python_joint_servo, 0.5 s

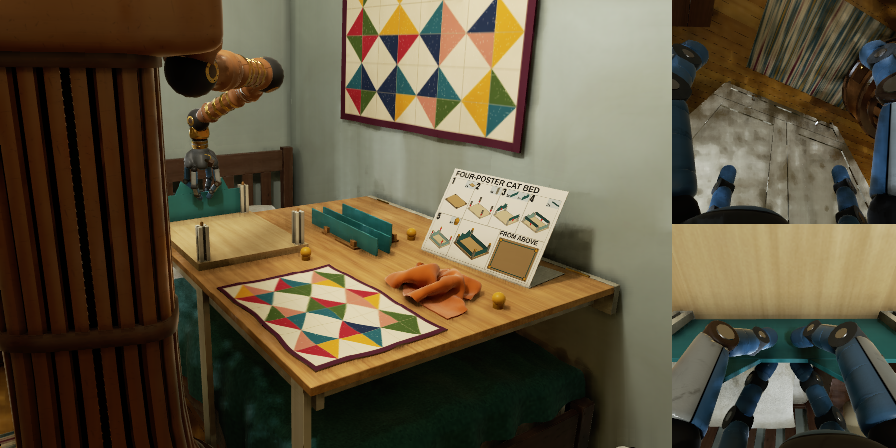R joints 34 90 -116 77 93 -63 -22, 796 -236 116, 4 -1 -100, 42 91 1, 28, tips 0 -24 179, 24 0 178, 0 24 179, -24 0 179. L joints -42 47 84 95 -47 -98 43, 664 328 40, 0 0 -100, 0 -100 0, 195, tips 0 110 179, 110 0 179, 0 -110 179, -110 0 179. Torso joints 432. Base. Camera -1393 -290 645, 94 -20 -29, -20 -98 2
right.servo_j([0.585, 1.562, -2.017, 1.345, 1.630, -1.107, -0.381])
right.gripper.move(0.028)
right.move_thumb(0.000, -0.024, 0.179)
right.move_index(0.024, 0.000, 0.178)
right.move_middle(0.000, 0.024, 0.179)
right.move_ring(-0.024, 0.000, 0.179)
left.servo_j([-0.738, 0.827, 1.458, 1.655, -0.826, -1.706, 0.753])
left.gripper.move(0.195)
left.move_thumb(0.000, 0.110, 0.179)
left.move_index(0.110, 0.000, 0.179)
left.move_middle(0.000, -0.110, 0.179)
left.move_ring(-0.110, 0.000, 0.179)
torso.move(0.432)
base.move(0.000, 0.000, 0.000)

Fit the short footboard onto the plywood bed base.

right.servo_j([0.623, 1.656, -1.970, 1.421, 1.687, -1.164, -0.363])
right.move_middle(-0.001, 0.025, 0.178)
left.servo_j([-0.738, 0.829, 1.460, 1.656, -0.829, -1.706, 0.751])
